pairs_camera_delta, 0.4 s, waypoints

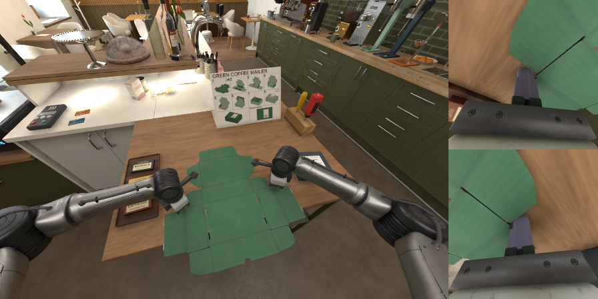R 214 148 650, 0 66 75, 29 -72 63, 0. L -173 219 587, 0 66 75, 69 55 -48, 0. Base. Head -4 49. Camera 1497, 0 -66 -75

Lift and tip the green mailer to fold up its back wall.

R: position x=-2 y=-64 z=-77 rotation rx=-0.2 ry=-0.3 rz=+0.0 grip=+1 | L: position x=+1 y=-66 z=-76 rotation rx=+0.1 ry=+0.2 rz=-0.3 grip=+1 | base forward=+0 left=+0 turn_left=+0.0
